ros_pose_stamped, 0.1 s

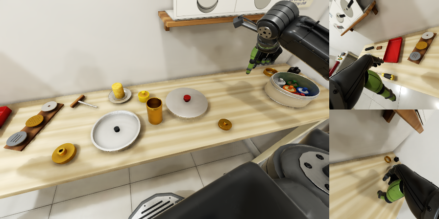R 368 -563 156, 2 -4 -100, 30 -95 5, 20, tips 15 22 124, 15 71 125, 6 44 74, -10 40 66, -22 39 60. L 384 425 195, 3 1 -100, -89 -46 -3, 96, tips 15 12 123, 21 -106 124, 4 -106 125, -13 -107 122, -28 -104 102. Base. Camera 90 -33 452, 59 -29 -75, -44 -90 0
right_pose: {position: {x: 0.3677, y: -0.5633, z: 0.1558}, orientation: {x: 0.988, y: 0.150, z: 0.008, w: 0.022}}
right_gripper: {position: 0.0201}
right_thumb: {thumb_x: 0.0152, thumb_y: 0.0223, thumb_z: 0.1242}
right_index: {index_x: 0.0154, index_y: 0.0713, index_z: 0.1251}
right_middle: {middle_x: 0.0062, middle_y: 0.0436, middle_z: 0.0739}
right_ring: {ring_x: -0.0097, ring_y: 0.0402, ring_z: 0.0658}
right_little: {little_x: -0.0216, little_y: 0.0392, little_z: 0.0597}
left_pose: {position: {x: 0.3837, y: 0.4253, z: 0.1955}, orientation: {x: -0.854, y: 0.520, z: -0.011, w: 0.012}}
left_gripper: {position: 0.0960}
left_thumb: {thumb_x: 0.0151, thumb_y: 0.0120, thumb_z: 0.1231}
left_index: {index_x: 0.0211, index_y: -0.1056, index_z: 0.1242}
left_middle: {middle_x: 0.0040, middle_y: -0.1062, middle_z: 0.1253}
left_ring: {ring_x: -0.0126, ring_y: -0.1069, ring_z: 0.1215}
left_little: {little_x: -0.0281, little_y: -0.1044, little_z: 0.1022}
base: {forward: 0.0000, left: 0.0000, turn_left: 0.000}

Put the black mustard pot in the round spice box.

right_pose: {position: {x: 0.3682, y: -0.5609, z: 0.1569}, orientation: {x: 0.988, y: 0.150, z: 0.008, w: 0.023}}
right_gripper: {position: 0.0198}
right_thumb: {thumb_x: 0.0153, thumb_y: 0.0222, thumb_z: 0.1242}
right_index: {index_x: 0.0151, index_y: 0.0713, index_z: 0.1249}
right_middle: {middle_x: 0.0058, middle_y: 0.0439, middle_z: 0.0738}
right_ring: {ring_x: -0.0098, ring_y: 0.0401, ring_z: 0.0654}
right_little: {little_x: -0.0214, little_y: 0.0391, little_z: 0.0597}
left_pose: {position: {x: 0.3841, y: 0.4276, z: 0.1943}, orientation: {x: -0.854, y: 0.520, z: -0.011, w: 0.011}}
base: {forward: -0.0039, left: -0.0186, turn_left: 0.000}
